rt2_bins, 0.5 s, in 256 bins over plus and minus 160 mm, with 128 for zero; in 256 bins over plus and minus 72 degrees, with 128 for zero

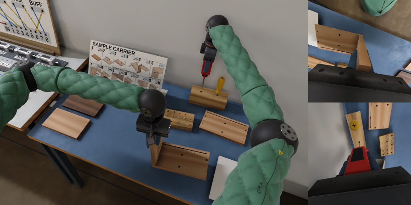R 1021 -147 243, -1 1 -100, -100 -8 1, 42. L 577 -59 208, -2 -5 -100, -10 99 -5, 16. Base. Camera 181 -216 931, 60 24 -76, 37 -93 0

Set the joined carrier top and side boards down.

0 128 128 128 128 128 128 181 127 128 97 132 127 120 255 128 128 128
